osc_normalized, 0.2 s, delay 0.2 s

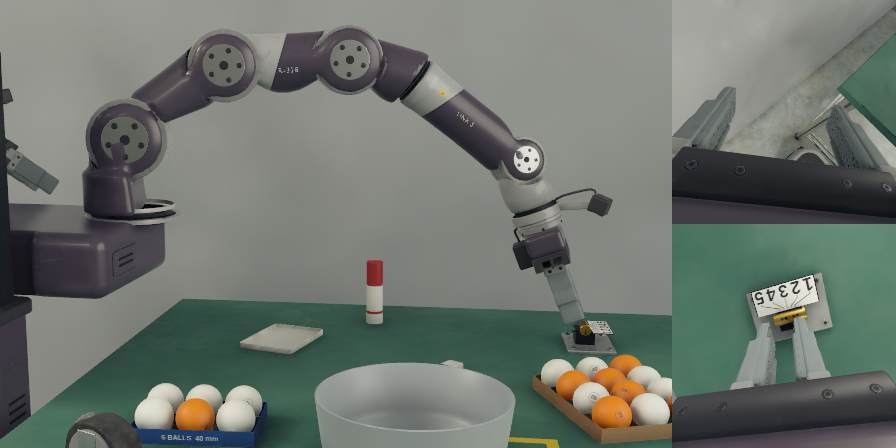R 181 -783 47, -2 -36 -93, -100 6 -1, 22. L 352 98 192, 50 -62 -61, -75 -66 5, 94. Base. Camera -1092 -669 365, 97 17 -16, 17 -99 0

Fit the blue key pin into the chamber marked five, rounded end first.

[-0.014, 0.086, 0.194, 0.011, 0.003, 0.001, -1.00, 0.000, 0.000, 0.000, 0.000, 0.000, 0.000, -1.00, 0.000, 0.000, 0.000]
